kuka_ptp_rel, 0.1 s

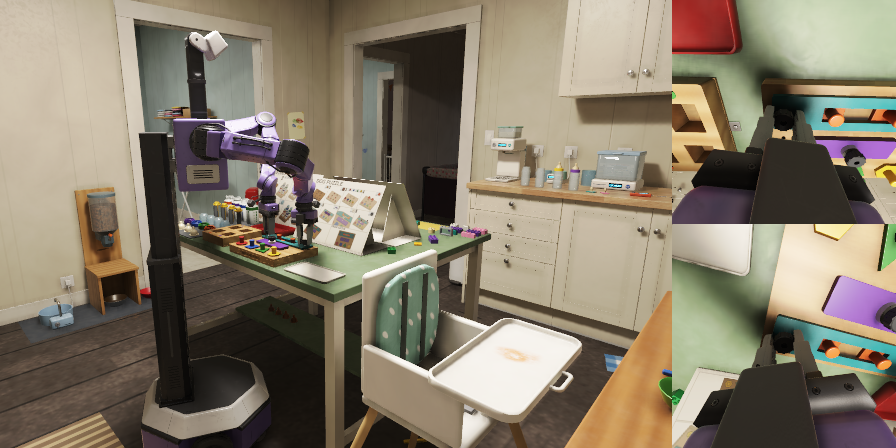R joints 83 42 67 112 -84 -79 -135, 409 -135 64, 0 0 -100, -79 61 0, 28. L joints 107 17 42 126 -88 -53 138, 305 77 64, 0 0 -100, 29 -96 0, 29. Torso joints 834. Base. Camera 2 -1711 504, 31 92 -22, 95 -32 0

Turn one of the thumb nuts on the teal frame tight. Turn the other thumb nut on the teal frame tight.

R: PTP_REL {A1 0.19, A2 -0.06, A3 -0.17, A4 -0.26, A5 0.53, A6 0.29, A7 7.87}
R: GRIP(22.5)
L: PTP_REL {A1 -0.26, A2 0.26, A3 0.18, A4 -0.01, A5 -0.08, A6 -0.33, A7 -8.00}
L: GRIP(21.1)
